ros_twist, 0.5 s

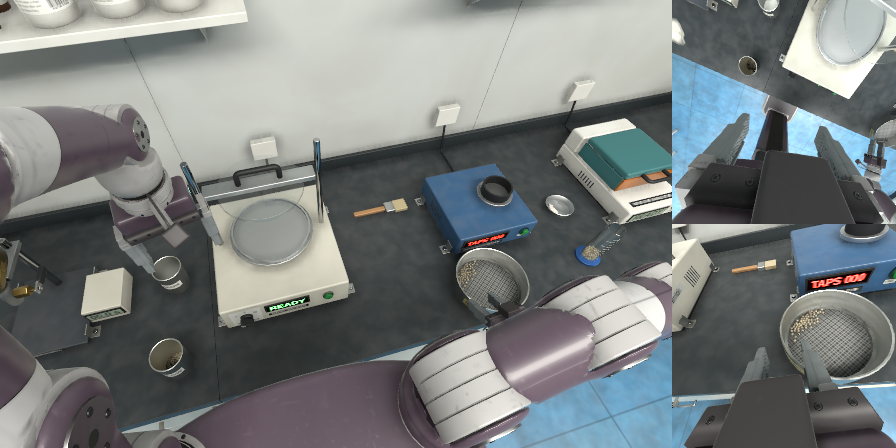R 276 -481 102, 82 5 -57, 7 -100 0, 47. L 367 133 482, 0 0 -100, 24 -97 0, 94. Camera 11 -22 962, 57 -15 -81, -26 -96 0

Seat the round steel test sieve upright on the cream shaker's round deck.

right_twist: {linear: {x: 0.098, y: 0.012, z: -0.078}, angular: {x: 0.01, y: 0.00, z: 0.00}}
right_gripper: {position: 0.037}
left_twist: {linear: {x: -0.001, y: 0.000, z: 0.000}, angular: {x: 0.00, y: 0.00, z: 0.00}}
left_gripper: {position: 0.094}
